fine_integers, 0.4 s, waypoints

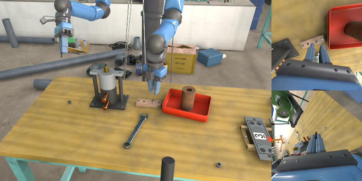R 608 -162 225, 58 34 -74, -18 -84 -52, 5. L 547 270 88, 0 0 -100, 22 97 0, 20. Base. Camera 1307 555 662, -73 -36 -58, -43 90 -2
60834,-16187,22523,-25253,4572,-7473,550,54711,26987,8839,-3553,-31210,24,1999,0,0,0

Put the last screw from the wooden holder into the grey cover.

60856,-16196,22511,-25250,4572,-7467,0,54838,26951,4415,1720,-31368,-3,1999,1,3,2
